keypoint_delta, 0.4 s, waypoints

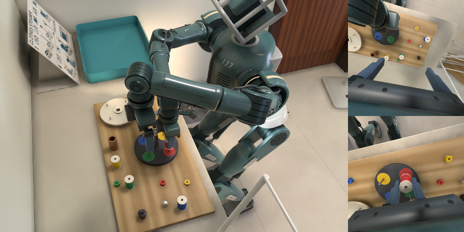R -17 950 752, 0 100 -1, 32 -1 -95, 29. L -85 741 617, 0 100 0, 31 0 -95, 110. Base. Camera 1045, 0 74 68, 100 0 0

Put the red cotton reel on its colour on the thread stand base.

R501525500501500494498500506 B500500500
